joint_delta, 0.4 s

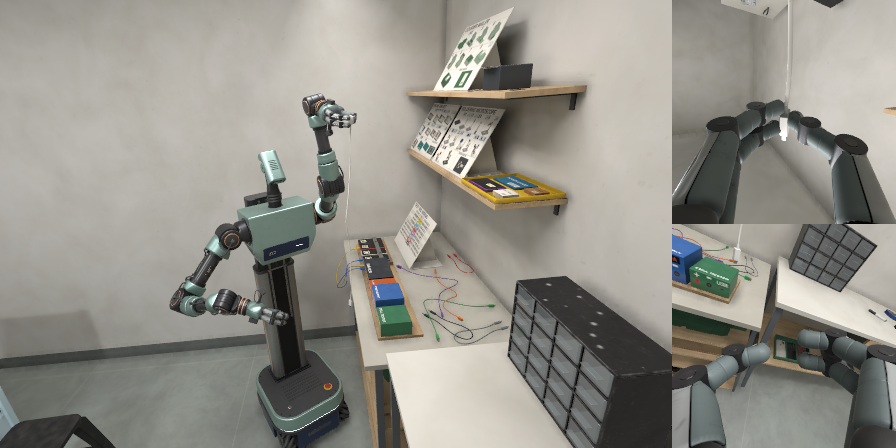R joints -1 46 125 84 -48 30, 512 -182 1054, 58 75 -32, 79 -43 44, 23, tips 0 -21 129, 12 20 131, -12 20 131. L joints 124 -15 56 -10 -103 -81, 565 97 1709, 98 -2 -21, 2 100 0, 2, tips 0 11 145, 12 -7 147, -12 -9 146. Torso joints 701. Base. Camera 1527 -531 1800, -81 46 -35, 52 85 -8

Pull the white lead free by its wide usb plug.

R486533499511539559501t500501500i500500500m500499500 L544504450684509502498t500482491i500515493m500514494 B500500500
